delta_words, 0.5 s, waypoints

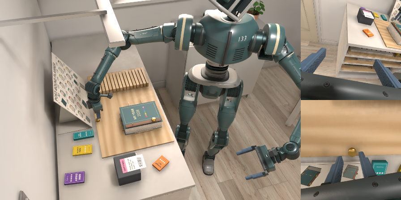R -284 1136 982, -1 100 0, 46 1 -89, 36. L 440 1050 612, -88 46 -7, -12 -7 99, 110. Base. Camera 1199, 1 72 70, 100 -2 0

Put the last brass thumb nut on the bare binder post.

R left 1 down 43 near 4 tipaway 0 open 1 L right 0 B500500500
